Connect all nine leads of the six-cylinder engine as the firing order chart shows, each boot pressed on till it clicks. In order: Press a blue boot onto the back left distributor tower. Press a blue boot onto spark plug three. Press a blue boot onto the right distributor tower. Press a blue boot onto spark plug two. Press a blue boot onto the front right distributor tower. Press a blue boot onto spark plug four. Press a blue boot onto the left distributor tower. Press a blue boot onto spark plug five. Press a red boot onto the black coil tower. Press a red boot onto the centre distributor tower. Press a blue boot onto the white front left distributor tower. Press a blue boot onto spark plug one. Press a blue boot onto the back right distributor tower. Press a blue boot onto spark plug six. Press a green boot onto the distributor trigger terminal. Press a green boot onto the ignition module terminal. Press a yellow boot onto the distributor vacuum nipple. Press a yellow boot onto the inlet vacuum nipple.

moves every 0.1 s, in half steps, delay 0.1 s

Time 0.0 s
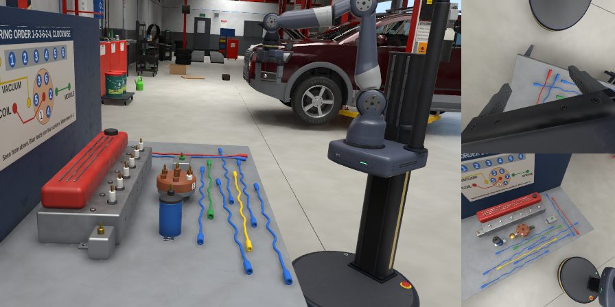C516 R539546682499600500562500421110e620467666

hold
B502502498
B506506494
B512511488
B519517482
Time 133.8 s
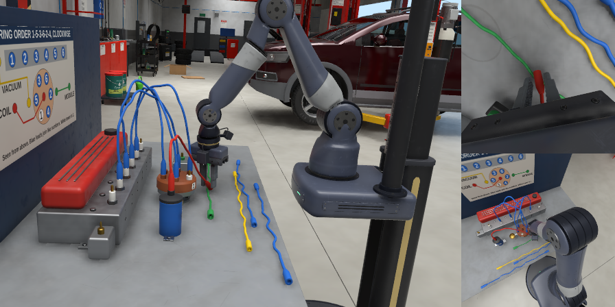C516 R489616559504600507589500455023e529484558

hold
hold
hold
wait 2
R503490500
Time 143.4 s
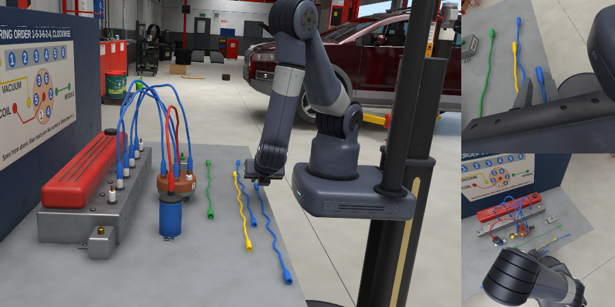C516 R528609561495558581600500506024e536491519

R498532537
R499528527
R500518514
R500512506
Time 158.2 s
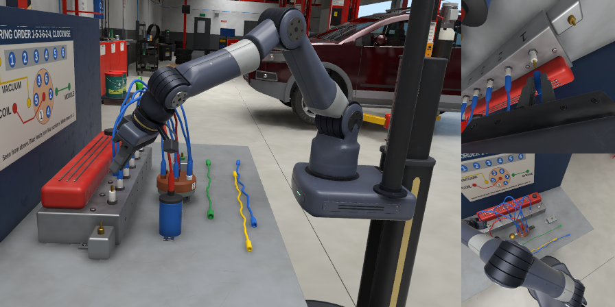C516 R438580479447583517470500404014e531496518

R494510506
hold
R503500503
hold
hold
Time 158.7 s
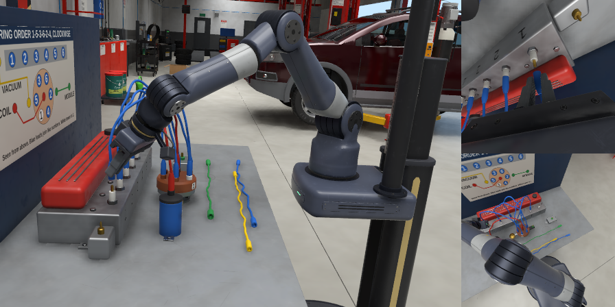C516 R436582480444581517471500404014e529498518

hold
R503502503
R503508503500500503500
R503514503502500504500
R503518503502500504500
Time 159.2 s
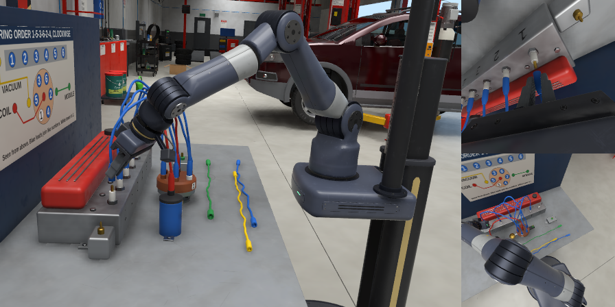C516 R437583480443581518471500404014e529498518

R501520501
R501522501
R501522501
R500526503
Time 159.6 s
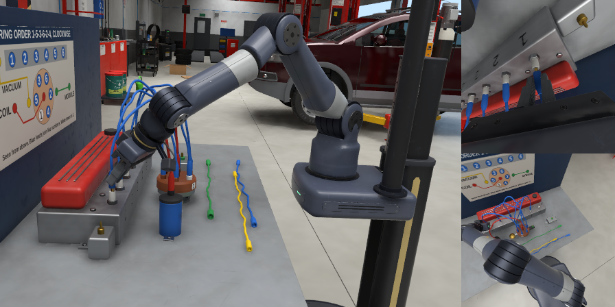C516 R437587480442580518470500404014e528499517

R500524503
R500522503
R500512503
R501506501
R501500501
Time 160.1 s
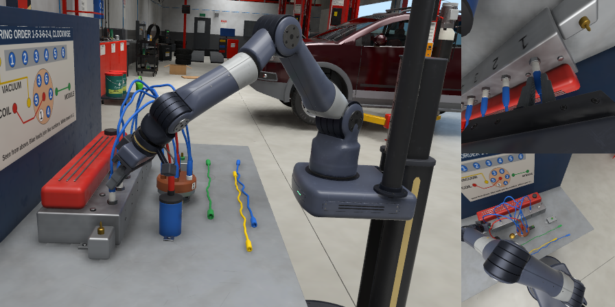C516 R437589480442579518471500404014e528501516

R501496501
R502494504
hold
hold
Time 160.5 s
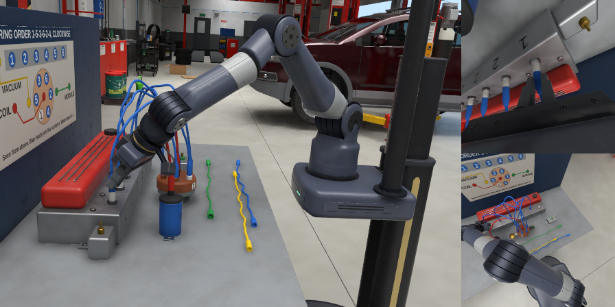C516 R437589480443580518471500404014e528500516

R501494501500500500510
hold
hold
hold
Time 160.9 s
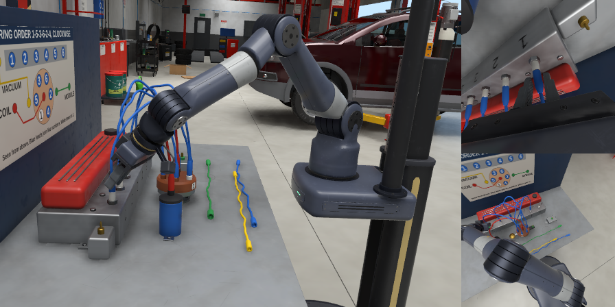C516 R436589480443580518471500404024e528500516

R504494501
R511486500
R523472497
R534456491499502499500
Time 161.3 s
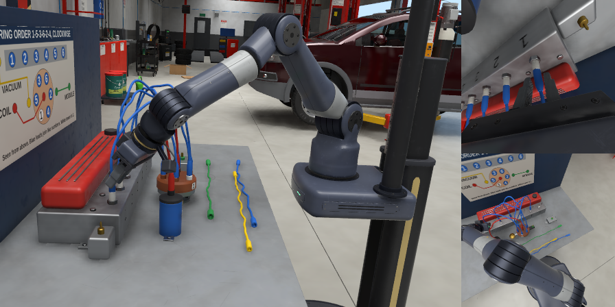C516 R437588480443580518471500404024e529499517

R546442486497506494500
R559436482495514487500
R569440480492522479500
R580446483487528471500
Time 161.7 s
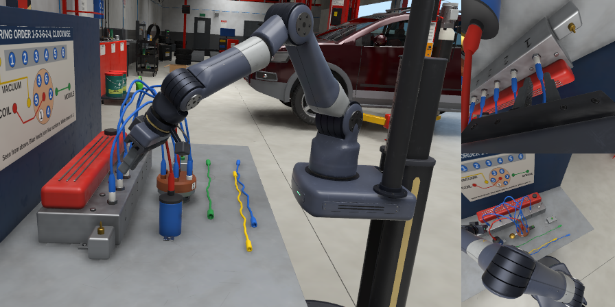C516 R449575476449584520464500407024e537491518

R589460494484530468500
R593476507481532468500
R598490516480534466500
R598502528478534468500
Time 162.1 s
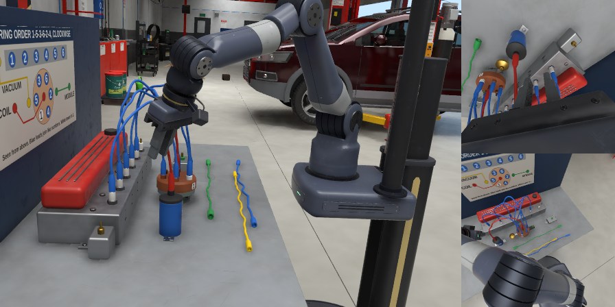C516 R466568475471594517446499416024e541487521

R597516538475532471500
R593524545474532472500
R590532550471532472500
R586538555470532474500
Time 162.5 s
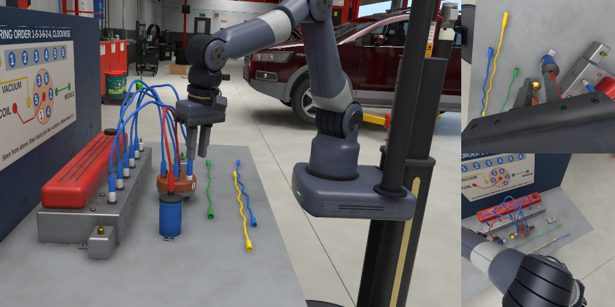C516 R487571482496600504427500431024e548478531

R579544556467530477500
R572548555466528478500
R566552558464530480500
R558552555464530482500
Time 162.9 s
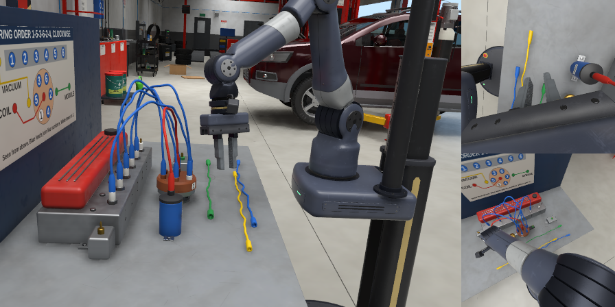C516 R504580494512597478414499450024e554472543

R551554551463528484500
R543554547463528487500
R538556542462528488500
R530554532460526490500
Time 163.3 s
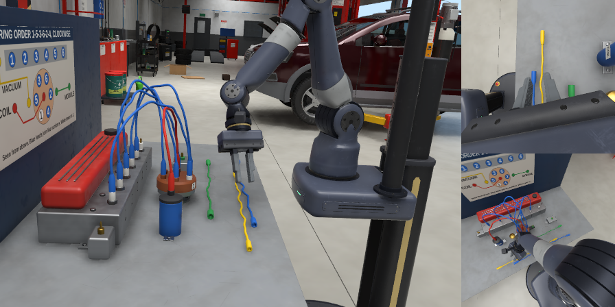C516 R515593505515584449404500471024e550472550

R523552525463526492500
R516544515466524495500
R511534508472518498500
R506522506482512499500
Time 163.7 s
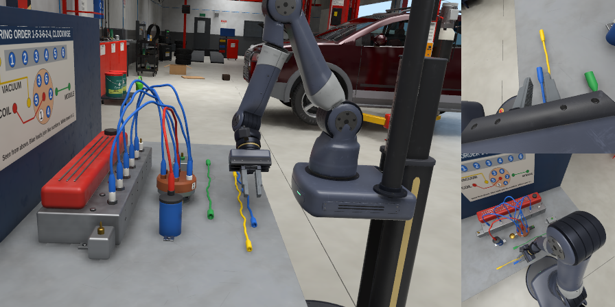C516 R520604511508566425401501490024e531482557

R503510503490506502500
R501504501496502502500
hold
hold
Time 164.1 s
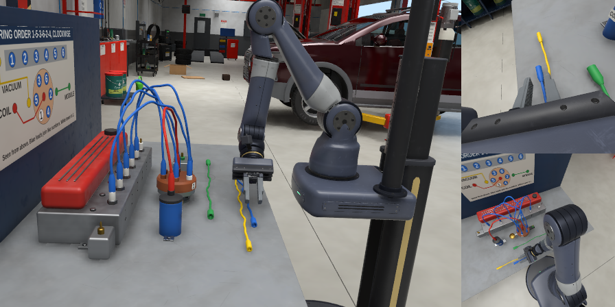C516 R521608512503558419400500496024e523489560

hold
hold
R501498499
R501500499
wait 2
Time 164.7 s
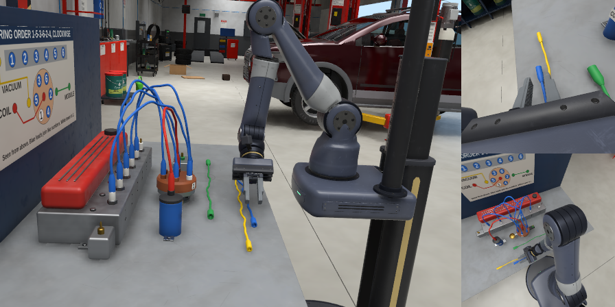C516 R521608511503558419400500496024e523489560

hold
R501504493
R501512482
R502524469
R501530462497498500500
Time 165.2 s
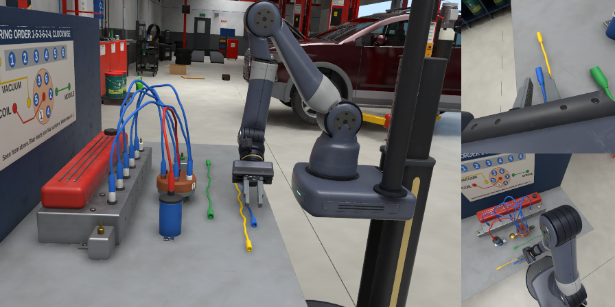C516 R521610508503558419400500496024e521490557

R501530467
R502528477
R503520489
R501510496
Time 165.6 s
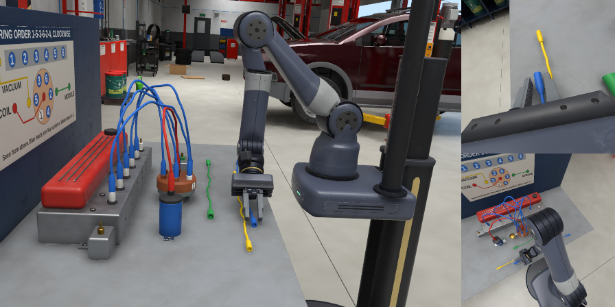C516 R521617502504557418400500495024e515498550

R501508499500500500477
R501506499501500499500
R506506500
hold
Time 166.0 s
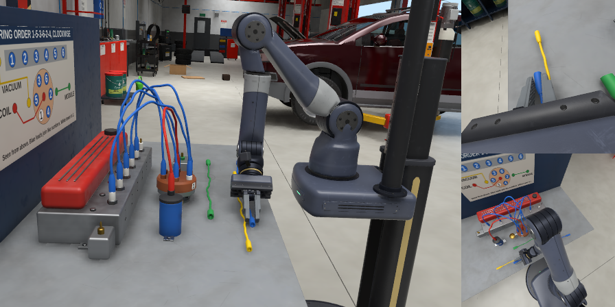C516 R520617502503557418400498496014e514499550

hold
hold
R508498500
R510488501504496496500
R504470504507490498500
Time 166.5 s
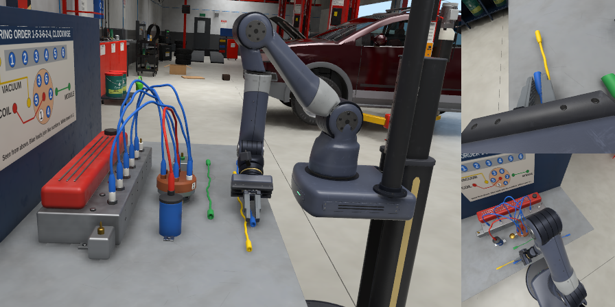C516 R521616502504557418400500495014e515498550

R500456511508482500500
R498450517514472503500
R496450524520464505500
R493452527521458507500
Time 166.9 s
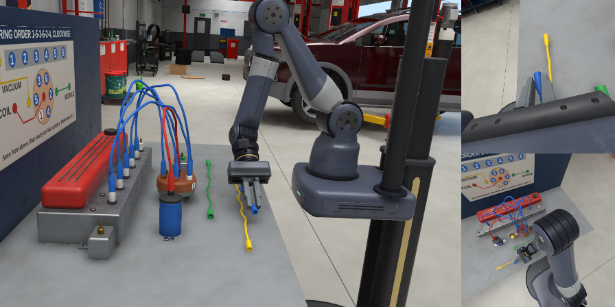C516 R521607504516565425402500478014e525488551

R492458528523456508500
R494464530521456509500
R492466531521456512500
R491468533520456514500
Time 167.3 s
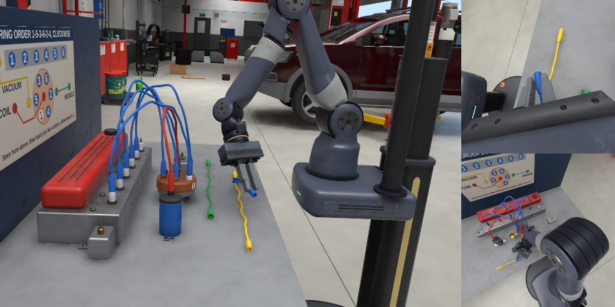C516 R519598510533577445415499448014e538478551

R489468534519454515500
R488472536519454515500
R488474536517456517500
R487476537515454520500
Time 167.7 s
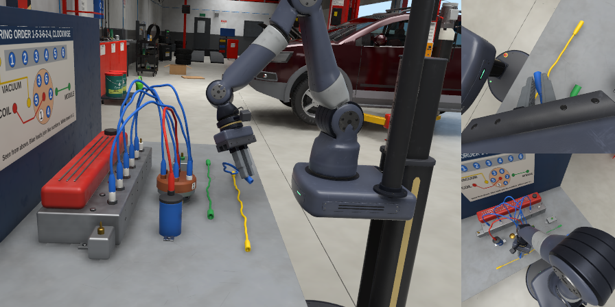C516 R516591518537588470437500422014e545474551

R482476539512456520500
R481478540510456521500
R480478541509454522500
R478480543506454523500
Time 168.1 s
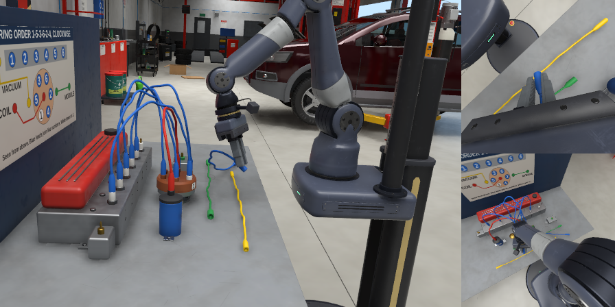C516 R512586526529595489467500406014e552472551

R477480544505456521500
R474480544503456523500
R473482546502456524500
R470482546499456524500
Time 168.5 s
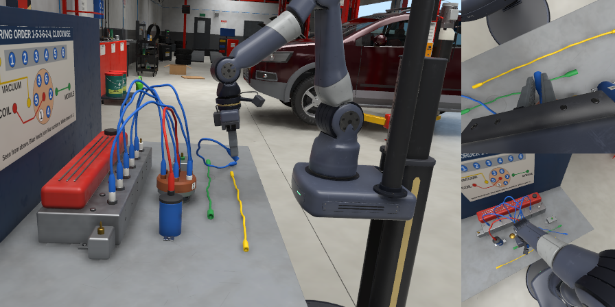C516 R506582535514599500501500400014e559469554

R467482546498454523500
R466484545496454521500
R466486545493456521500
R463484545491456521500
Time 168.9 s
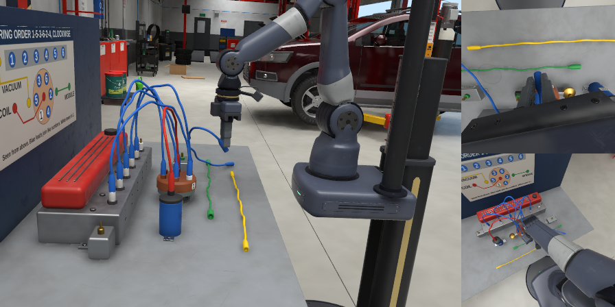C516 R499578545498600499535500406014e565467558

R461484540490454519500
R458488538489454517500
R457490536486454517500
R457490533486454517500
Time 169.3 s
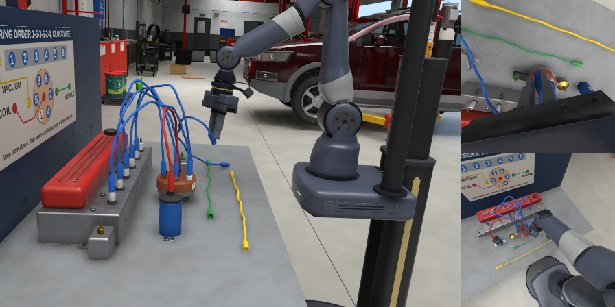C516 R490575554486598487565499424014e566467561

R457492528485454516500
R455496524482454513500
R455498518483454512500
R455500509482454510500
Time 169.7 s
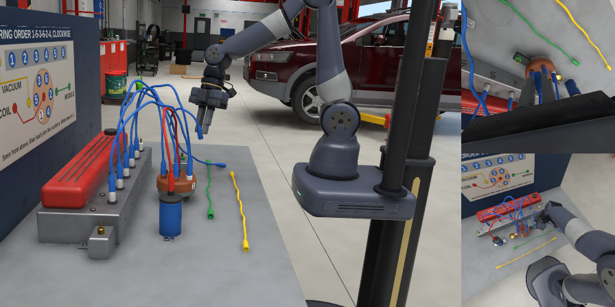C516 R480574560483594469587499451014e559469566

R455504501480454509500
R453510494480456506500
R452516481482456505500
R448528461483462503500
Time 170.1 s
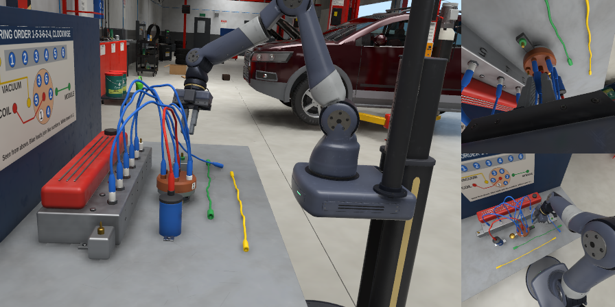C516 R469575560492587452599500484014e544475571

R448538447484470502500
R455542443490480502500
R465540447494490500500
R481530462499496501500
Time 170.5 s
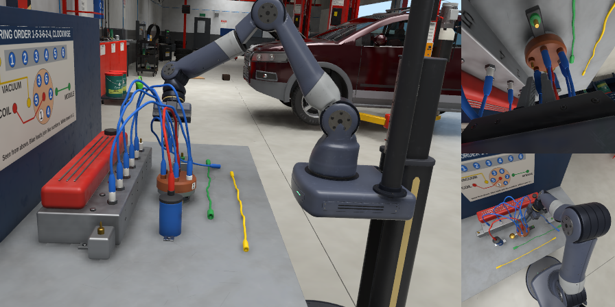C516 R459584548503582443600500504014e527486571

R494518483
R500506494
hold
hold
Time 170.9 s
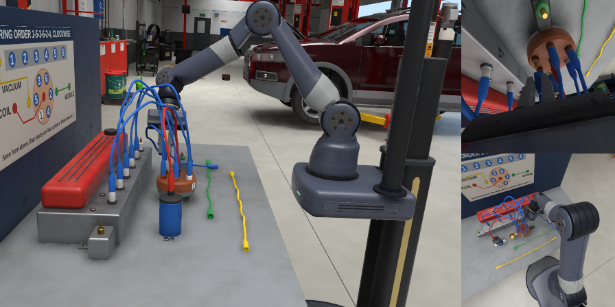C516 R457588544503582443600500505014e523489569

hold
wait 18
R503502500
R504506501
R504512501503500500500
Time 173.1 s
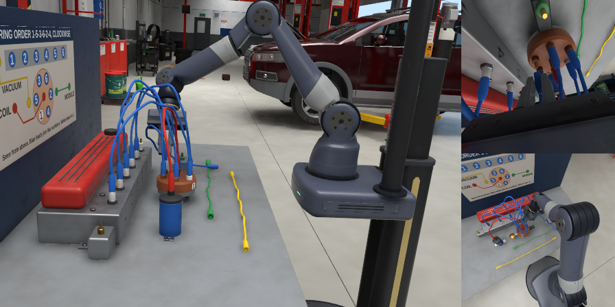C516 R457588544503582443600500505014e523489569

R501516501
R501520501
R501522501501500501500
R503522500
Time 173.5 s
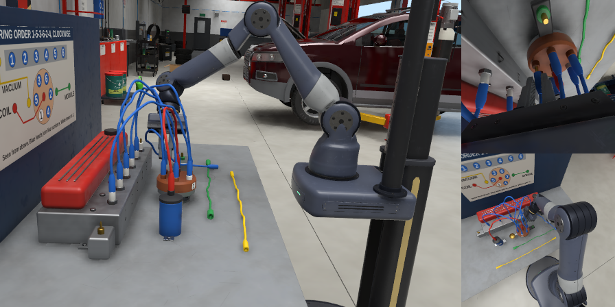C516 R457592545503583444600500505014e522490569

R503524500
R501522501
R501522501
R501510501
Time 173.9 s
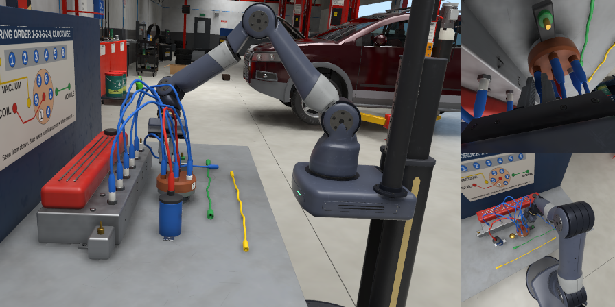C516 R457595545502583444600501505014e520492570

R501504501
R501498501
R501494501
R501492501
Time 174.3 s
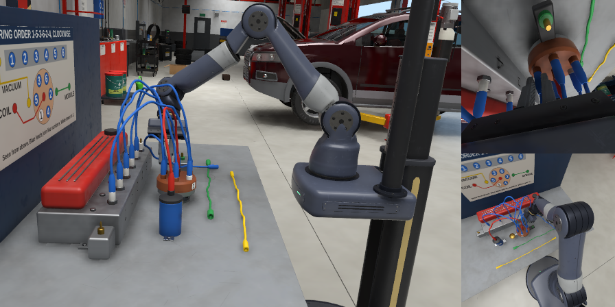C516 R457595544503583444600500505014e520492569

hold
hold
R501492501499500499510
R501492501499500499509
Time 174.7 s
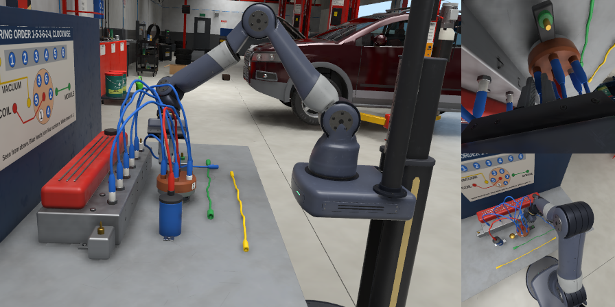C516 R457595544503584445600500505014e521491569

R503494503499500501500
hold
R502496504
R500486508
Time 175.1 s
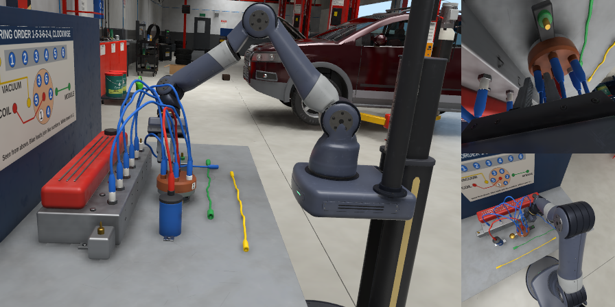C516 R457594545503583445600500505023e521491570

R505472518
R508456530
R523448536
R548448540
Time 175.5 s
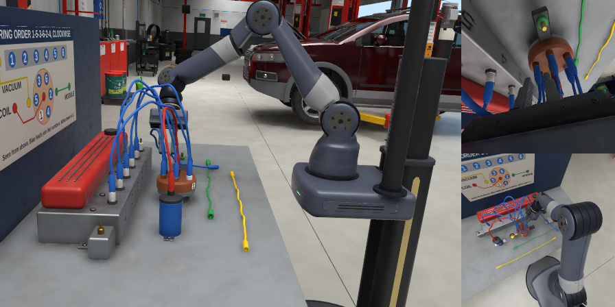C516 R458587550503583445600500505023e524489571

R573456542504502498500
R590470545511508500500
R594482552520514500500
R580494558530520498500
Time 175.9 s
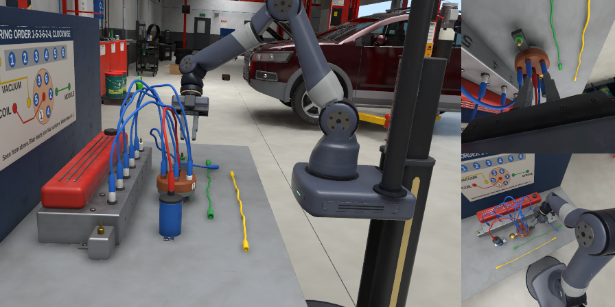C516 R474578560500586449600501501023e538478573

R565506565537526496500
R548518568541528495500
R527526570541528492500
R513532570541528489500
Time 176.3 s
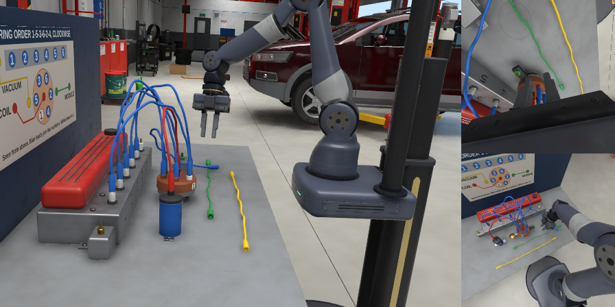C516 R487581574495597475598500481023e553471571

R504536571542528488500
R500538566541526486500
R494538564541528484500
R493538560539528482500
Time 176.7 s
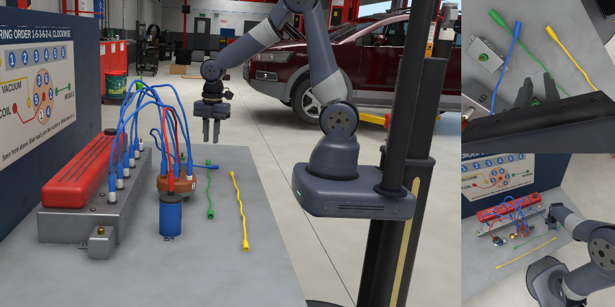C516 R488589589502600505592500461023e549473571

R493540557539526479500
R491538553538526478500
R492536545536526477500
R497534538536526474500
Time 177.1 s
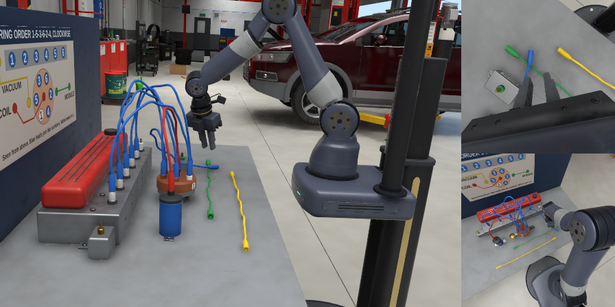C516 R486597601522593530582499443023e534481572

R499532533533526474500
R502528524529522475500
R503524517522518480500
R502514510512512487500
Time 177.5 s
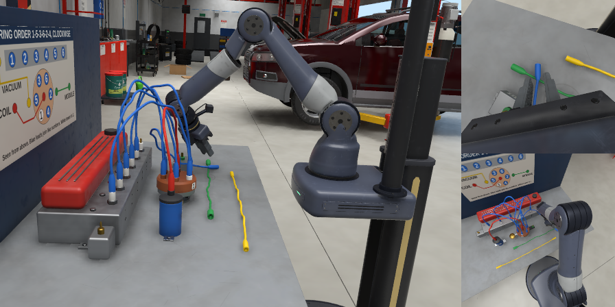C516 R486604607545578544570500429023e518494572

R503506506507506493500
hold
hold
R501500499500500500500
hold
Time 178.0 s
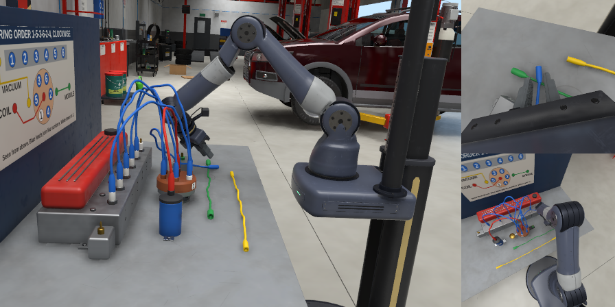C516 R486605608551573546567500426023e513500573

R501500501
hold
hold
hold
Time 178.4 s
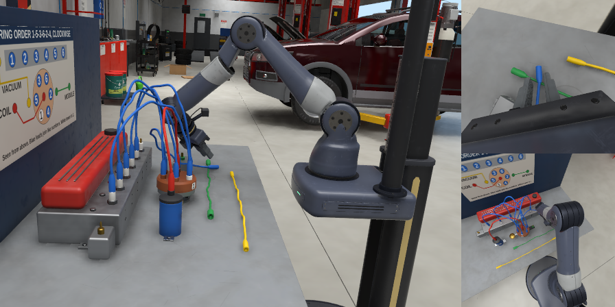C516 R486605608551573546567500426023e513500573

hold
R514506508501504499500
R526512516504508496500
R540522527504512493500
R550528532505516491500
R549534530507516493500
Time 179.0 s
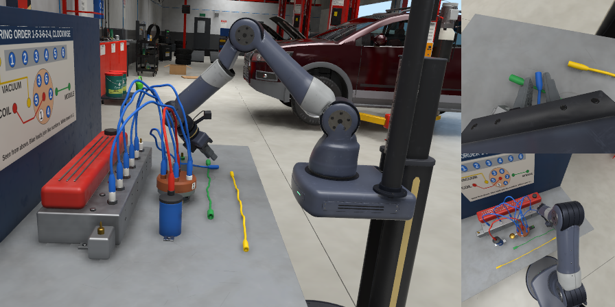C516 R491608611555571544562500422023e512502576

R534534522506512494500
R519528512
R503520506500502500500
R491512497
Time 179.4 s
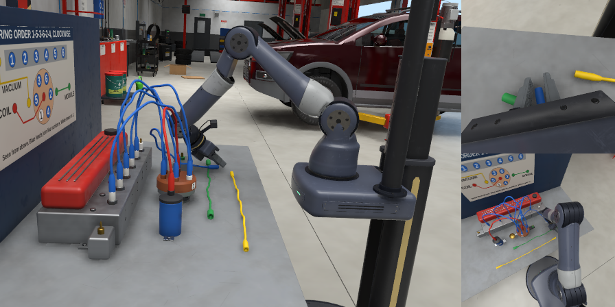C516 R498616617562566541555500417023e509508581

R483504492
R477498486
R478498485
R484500488
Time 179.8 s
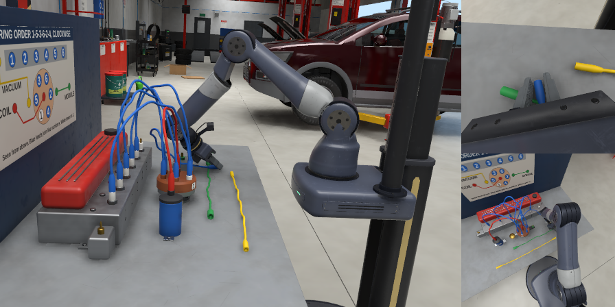C516 R495617615562567541555500416023e508510580

R489500492
hold
hold
R503498500500500500477
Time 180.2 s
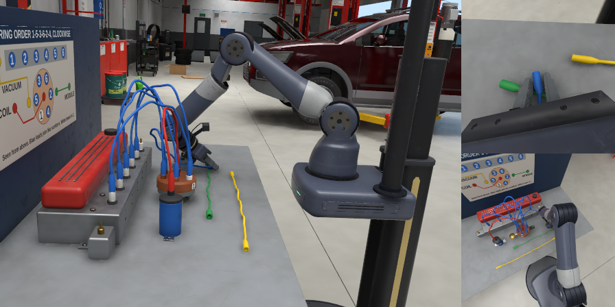C516 R492617613562567541555500416023e507511578

hold
hold
hold
hold
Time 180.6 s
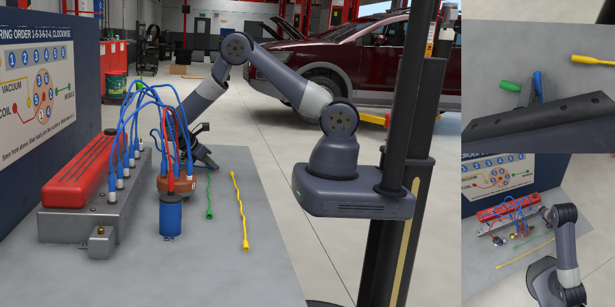C516 R492617613562566541555500416014e507511578

hold
hold
hold
R501498499
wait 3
R500492500
R500482500499500501500
R499464499496502507500
R491448497492502514500
